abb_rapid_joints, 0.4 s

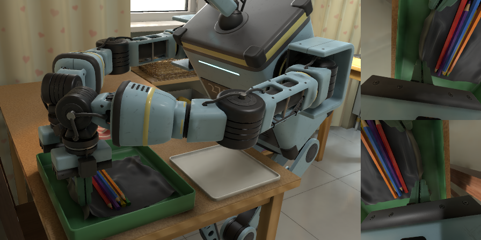R joints 124 -2 -90 44 89 -88 -37, 653 -3 36, 2 1 -100, 99 -12 1, 2. L joints 120 13 -82 55 82 -93 -55, 667 116 36, 1 1 -100, -99 12 -1, 2. Torso joints 278. Base. Camera 919 730 506, -58 -71 -40, -78 62 5
T_ROB_R: MoveAbsJ [123.9,-2.5,-89.8,44.1,88.8,-88.3,-36.5], vmax, fine, tool0;
T_ROB_R: g_MoveTo 1.9;
T_ROB_L: MoveAbsJ [120.5,12.8,-82.0,55.1,81.5,-93.0,-55.4], vmax, fine, tool0;
T_ROB_L: g_MoveTo 1.8;
Set_torso [278.2];
Set_base [0.0,0.0,0.0];

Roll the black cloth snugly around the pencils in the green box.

T_ROB_R: MoveAbsJ [125.8,2.6,-90.0,58.0,86.1,-87.2,-27.7], vmax, fine, tool0;
T_ROB_R: g_MoveTo 0.0;
T_ROB_L: MoveAbsJ [121.1,18.5,-81.1,68.0,79.8,-92.3,-48.5], vmax, fine, tool0;
T_ROB_L: g_MoveTo 0.0;
